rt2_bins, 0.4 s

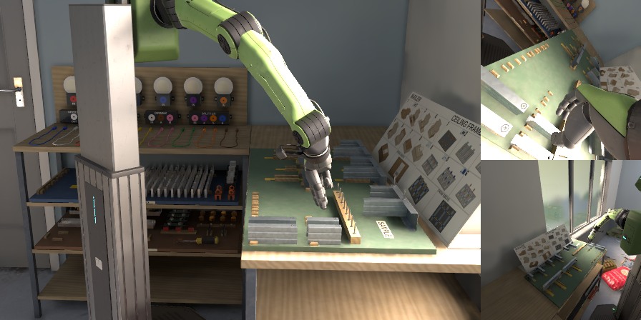R 137 -667 108, 10 -29 -95, 69 71 -14, 33, tips 15 23 124, 24 71 125, 7 71 125, -10 40 66. Base. Camera -820 -1490 579, 62 74 -28, 77 -64 0

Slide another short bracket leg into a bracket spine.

0 125 130 109 111 119 127 195 128 133 127 128 126 128 128 126 128 128 128 128 128 128 128
